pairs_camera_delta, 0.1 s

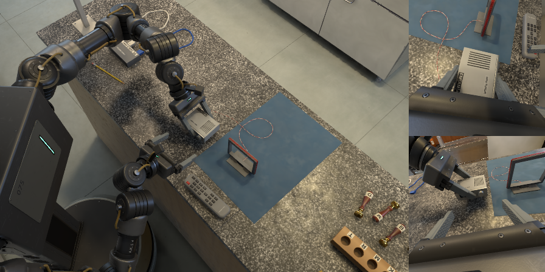R -81 36 1163, 61 -38 70, 75 56 -35, 110. L -11 -39 1228, 46 75 47, -70 63 -33, 75. Camera 1957, -3 -49 -87

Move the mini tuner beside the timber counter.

R: position x=+6 y=-13 z=+36 rotation rx=-1.1 ry=+0.1 rz=+3.3 | L: position x=+0 y=+10 z=+18 rotation rx=-0.1 ry=-0.1 rz=+0.1 grip=-10
